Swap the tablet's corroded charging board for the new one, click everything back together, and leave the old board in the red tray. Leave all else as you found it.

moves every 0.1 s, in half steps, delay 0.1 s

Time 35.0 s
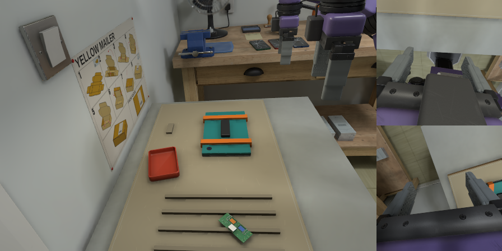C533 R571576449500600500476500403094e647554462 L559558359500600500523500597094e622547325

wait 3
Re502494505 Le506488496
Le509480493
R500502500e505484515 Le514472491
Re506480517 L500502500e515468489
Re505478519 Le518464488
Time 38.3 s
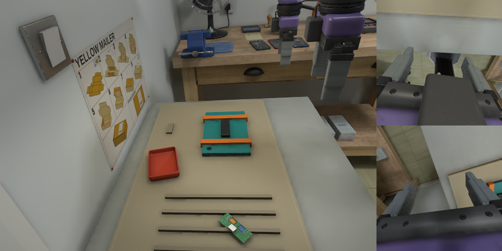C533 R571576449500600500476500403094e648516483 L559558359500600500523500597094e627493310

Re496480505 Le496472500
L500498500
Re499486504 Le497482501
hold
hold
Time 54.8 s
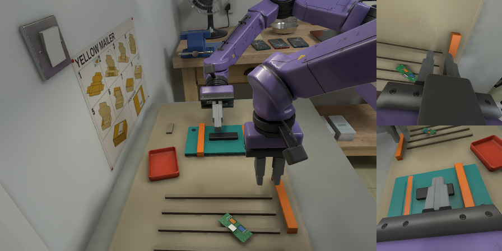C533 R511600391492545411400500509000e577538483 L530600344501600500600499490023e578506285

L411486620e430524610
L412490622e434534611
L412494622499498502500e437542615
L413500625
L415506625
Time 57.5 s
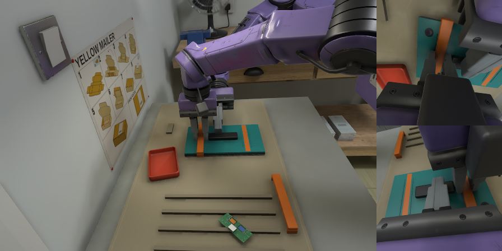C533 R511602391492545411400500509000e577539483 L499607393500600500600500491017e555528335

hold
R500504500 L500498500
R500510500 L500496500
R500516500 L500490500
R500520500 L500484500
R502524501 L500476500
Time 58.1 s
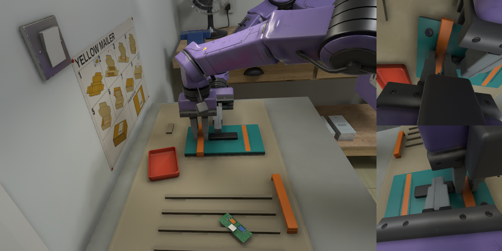C533 R511602391491545411400499509000e577539483 L499607393500600500600500491017e555528335

L500468500
R504518500 L500474500
R500508500 L496490500
R498502499 L494498500
hold
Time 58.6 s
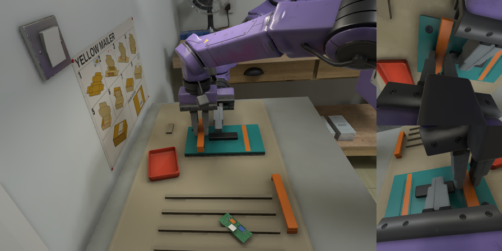C533 R511602391491544411400499509000e577540484 L499603393500600500600500491017e556526335

hold
hold
R500502500
hold
hold
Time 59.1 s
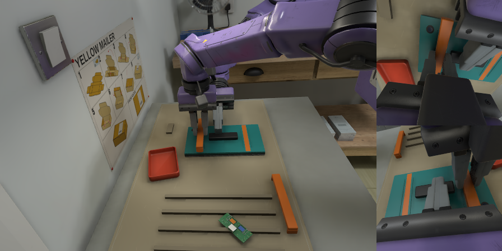C533 R511602391492545411400499509000e577539483 L499603393500600500600500491017e556526335

R503496520 L494486489
R505490541502498501500 L487474473
R514486572509486510500 L470464445
R524482590520470521500 L459462419
R533486591532454534500 L445468394
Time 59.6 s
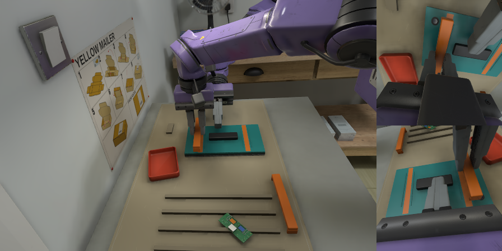C533 R512600398493547412400497506000e579538485 L496599388500600500600500491017e556525333

R537492579539442542500e521460506 L439476379e489506431
R538500567546434546500e515458495 L434484370500502500500
R537504558547430549500 L432494367
R536506551549430550500 L432502367
R533506546549430550500 L432510367500500500500
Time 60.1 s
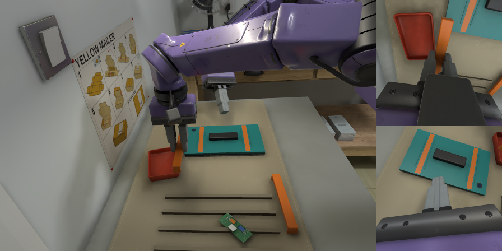C533 R519599412508568427410473466000e584531487 L485595365500600500600500490017e554526321

R532506543549430550500 L434522370
R530506542549430550500 L438536376
R529504542549430550500e523454490 L447552397
R526504543547430549500 L460560422
R524502542547432549500 L476556454
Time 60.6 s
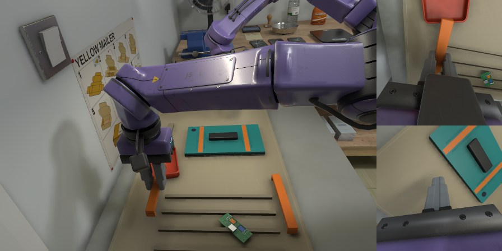C533 R525601420508590457447467422000e587521484 L473601342501600501600499490017e551534314

R520500540544436546500 L488544476
R517498533538446539500 L495528491
R514498525529458529500 L499514497502500501510
R509500514519472518500 L498506499502500501506
L500502500
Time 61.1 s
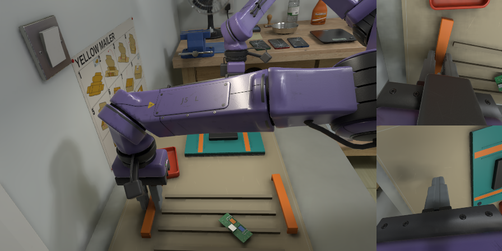C533 R528601427493598483490482402000e593513484 L470608338500600501600500490023e549540313

L500502500500500500500
L500500500
hold
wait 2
R499494480 L504482506500496500500
R496492457500500500540 L510466513498488499500
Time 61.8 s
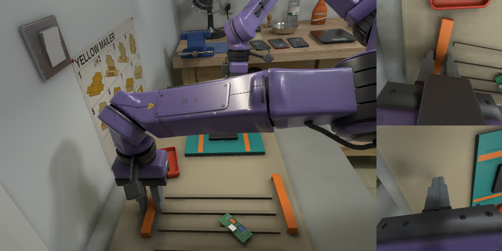C533 R529601427492598484493484402000e593513483 L470608338500600501600500490023e549540313

R493494420500500500540e466488450 L527454535499466497500
R490500390500500500540e451488429 L543454558499444493500
R490508369500502500540e441492412 L559464580499424491500
R490516364499500502540 L567472591500414489540
R491522382499500502512 L572482595500408489540
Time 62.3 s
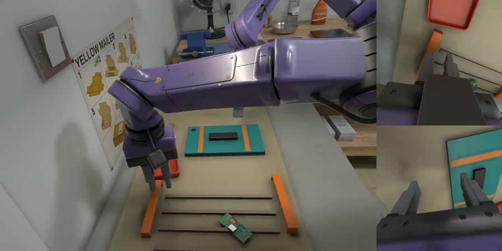C533 R527601410492599485492484402086e587511474 L477601347503600501598497520025e551533315

R493524411 L573486598502406490540e517454526
R496518445 L572492600503404488525e520458530
L572496600504406489500e520460530
L571502602506406490500
L571506602506406490500
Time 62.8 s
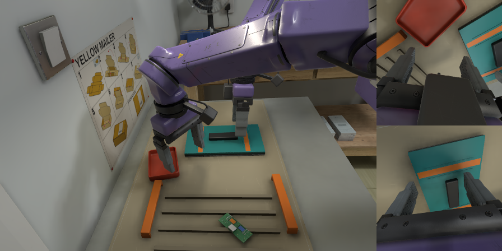C533 R526604396491598485492484402088e580511461 L490599365508600505568491573088e555523320

L568512598507408492500
R500500500 L564518593507412492500
L552526575507428494500
L539532554506448496500
L522526532505468498500
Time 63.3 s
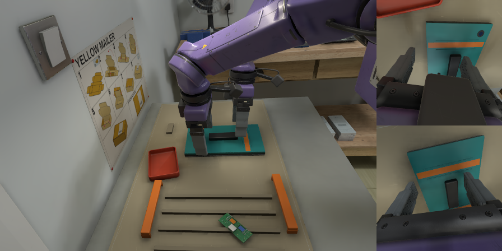C533 R526604396491598484492484402088e580511461 L502602383507599514518485597088e560516328

L511516515503484499500
hold
hold
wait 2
R494510500 L504510500
R488518502 L510518497
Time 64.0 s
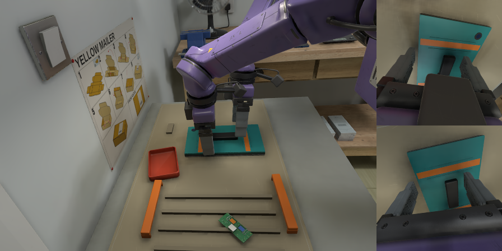C533 R526604396491598484492484402088e580511461 L504604386506599516508484598088e561515330

R487526501 L512526498
R488526502 L509526499
R494520500 L506520500
hold
hold
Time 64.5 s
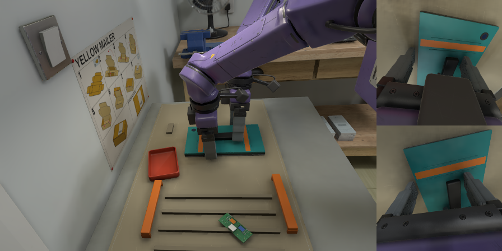C533 R524608396491598484492484402088e577513460 L506609386506599516508484598088e561516330

R500502500
hold
R500502500498500499486 L502502501500500500486
hold
hold
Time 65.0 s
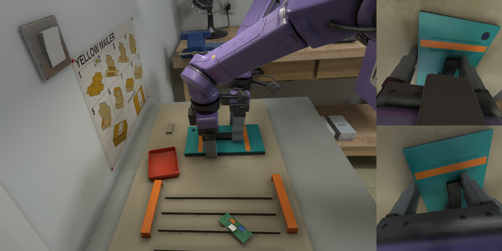C533 R524608396492599485492484402078e577513459 L506609386506599516508484598078e561515331

hold
R498502499496500500485 L500500500503500499484
R500502500491500501500 L500500500507500499500
R500500500488500502500 L501498498509500499500
R499500502484500502500 L499496497512500498500
L499496497513500499500
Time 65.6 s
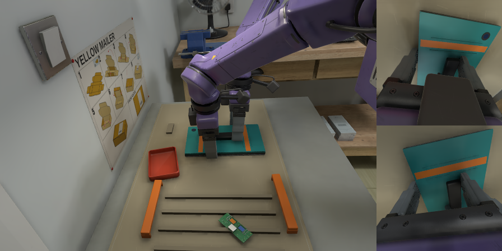C533 R524608396492599486493485401077e577513459 L506609386506599516508484598077e561515330

R497500501484502502500
hold
hold
R497502501490502503511
hold
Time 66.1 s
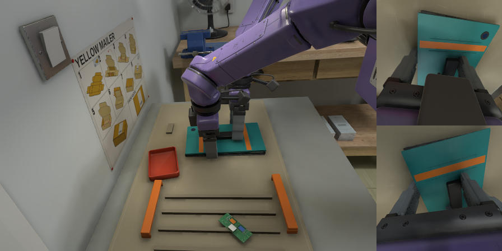C533 R524608396492598482493482402078e577514461 L506608385505598520507480598077e561515328

hold
hold
R505498498
R516490498
R529478497e518484514
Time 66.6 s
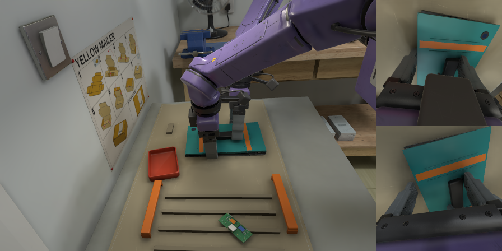C533 R524608397491597479492479403089e578514463 L506608385506598521508478597076e560515327

R543464496500500500500e528474516
R545460494 L498498499
R543464496 L498490499
R533472498 L497484490
L497482480
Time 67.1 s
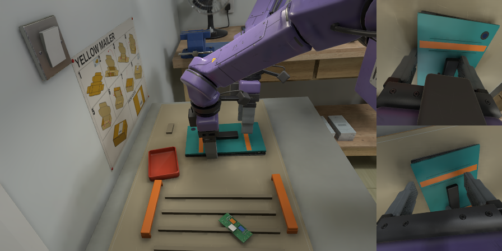C533 R531602396491597479492478403089e583510465 L506608385506597522508478597076e560515327

L497486469
L499490465
L499496470
hold
hold
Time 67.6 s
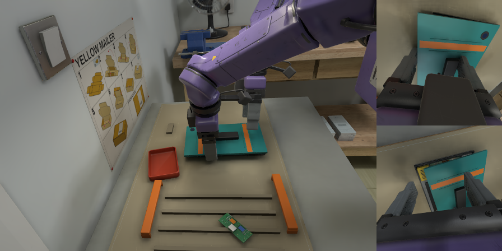C533 R533600396491597479492478403089e585508466 L505605380506597522508478597076e561513323

hold
hold
R496486500500508494500 L505496483
R491474501500518485500 L511492461500504500500
R483468504499534471500 L527484433500510500500e519474441
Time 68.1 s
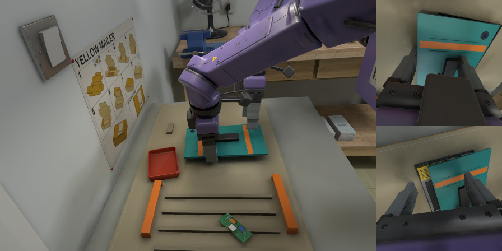C533 R533599396493598479489478403089e585508466 L506605378506597521508478597076e562512321

R477472504497550460460 L548480413498520499500e529466423
R471482503492560449460 L575478414496540499500
R466488504487568445460 L601480431496558499500
R462494502481570445460e462546498 L617486461496574500500
R461498501476572447460e466552510 L625490490493584501500
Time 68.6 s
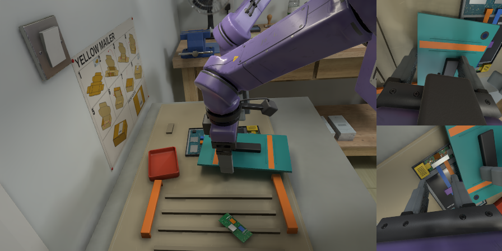C533 R528595397512596474452483414029e581511463 L517602364510598519528479594076e567506309

R459500501471572449486 L625496516493588501500
R457504500465572452500 L623502536495590502500
R453506498460572456500 L620508550495590502500
R451510498455572461500 L616510559496590505500
R447512498451572467500 L614514570496590505500
